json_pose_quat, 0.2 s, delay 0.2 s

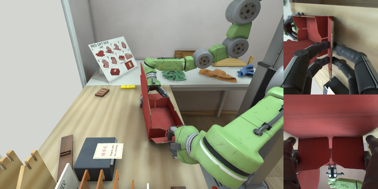R 516 -88 810, -1 78 -62, -100 0 1, 126, tips 18 -78 145, 18 78 145, -18 77 144, -18 -78 144. L 513 236 881, 1 -72 -69, -1 69 -72, 0, tips 18 6 147, 18 -7 147, -18 -8 146, -18 6 146. Base. Camera 662 552 1258, -9 -85 -51, -99 12 -1
{"right": {"position": [0.516, -0.088, 0.810], "rotation": [0.306, -0.636, 0.637, 0.311], "gripper": 0.126, "thumb": [0.018, -0.078, 0.145], "index": [0.018, 0.078, 0.145], "middle": [-0.018, 0.077, 0.144], "ring": [-0.018, -0.078, 0.144]}, "left": {"position": [0.513, 0.236, 0.881], "rotation": [0.005, -0.005, 0.919, -0.394], "gripper": 0.000, "thumb": [0.018, 0.006, 0.147], "index": [0.018, -0.007, 0.147], "middle": [-0.018, -0.008, 0.146], "ring": [-0.018, 0.006, 0.146]}, "base": [0.000, 0.000, 0.000]}

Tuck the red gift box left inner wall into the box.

{"right": {"position": [0.516, -0.088, 0.809], "thumb": [0.018, -0.077, 0.145], "index": [0.018, 0.077, 0.145], "middle": [-0.018, 0.045, 0.153], "ring": [-0.018, -0.046, 0.153]}, "left": {"position": [0.514, 0.183, 0.909], "rotation": [0.002, -0.004, 0.985, -0.175], "gripper": 0.001, "thumb": [0.018, -0.006, 0.141], "index": [0.018, 0.010, 0.138], "middle": [-0.018, 0.008, 0.139], "ring": [-0.018, -0.008, 0.139]}, "base": [0.000, 0.000, 0.001]}
